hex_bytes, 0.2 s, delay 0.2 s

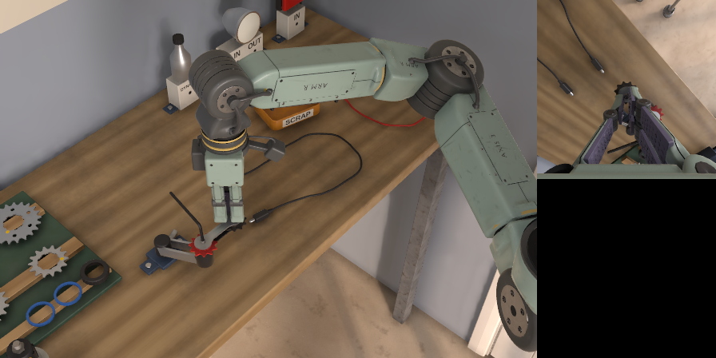R -63 838 733, 0 100 0, 1 0 -100, 7. Camera 940, 0 72 69, 100 0 0

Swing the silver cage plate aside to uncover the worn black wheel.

7FD7FA7F6800800800FFF
